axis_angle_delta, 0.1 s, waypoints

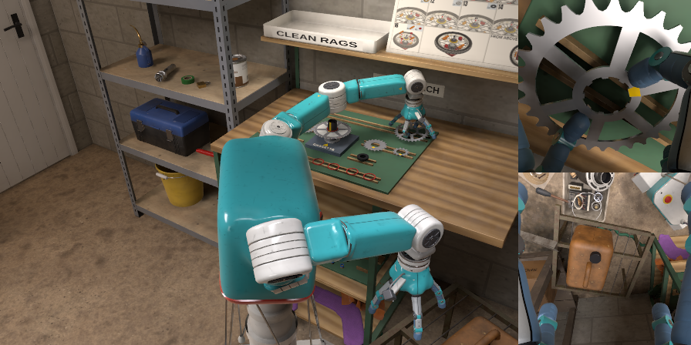R 294 -383 1002, 0 0 -100, 0 100 0, 126, tips 0 -73 123, 72 0 123, 0 72 123, -72 0 123. L 584 531 896, 8 12 -99, -68 -72 -14, 43, tips 0 30 112, 87 0 115, 0 -26 111, -88 0 115. Base. Camera 20 -1079 1824, -1 84 -55, 100 -3 -7

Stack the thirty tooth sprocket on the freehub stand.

right position: 0.0 0.0 0.0; rotation: 0.11 -0.98 0.19 0.1; index: 0.0 0.0 0.0; ring: 0.0 0.0 0.0
left position: -2.7 -1.6 2.3; rotation: 0.74 -0.65 0.18 7.3; gripper: 2.8; thumb: 0.0 -0.4 -0.2; index: 0.0 0.0 0.0; middle: 0.0 0.5 -0.3; ring: 0.0 0.0 0.0
base: 0.0 0.0 0.0
